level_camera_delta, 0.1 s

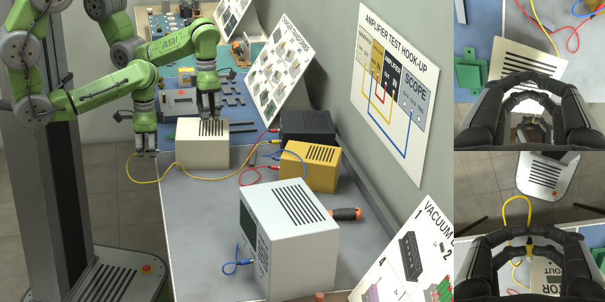R -233 956 1689, 1 100 -1, -4 1 100, 0, tips 18 -8 131, 18 6 131, -18 10 129, -18 -11 128. L -52 877 1771, 5 99 -16, 29 -17 -94, 0, tips 18 6 142, 18 -3 143, -18 -4 142, -18 5 142. Base. Camera 1014, 0 49 87, 100 0 0

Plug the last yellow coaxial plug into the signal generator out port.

R503511540501494500500t500518485i500472476m500476482r500525482 L501504494500500500500t500491495i500515491m500515492r500485492 B500500500
